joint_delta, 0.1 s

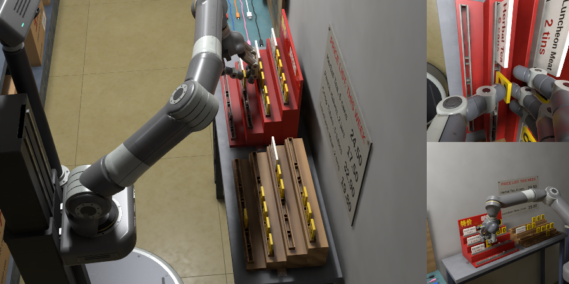R joints 2 48 84 87 -99 104 53, 528 410 120, 32 -1 -95, 95 -4 32, 1, tips 0 0 170, 30 31 178, 0 24 181, -30 31 178. Torso joints 551. Camera 291 -1091 1448, 7 68 -73, 99 -12 -2

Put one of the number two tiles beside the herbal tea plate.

R499502496507497495507499t500501500i500500500m500497499r500500500
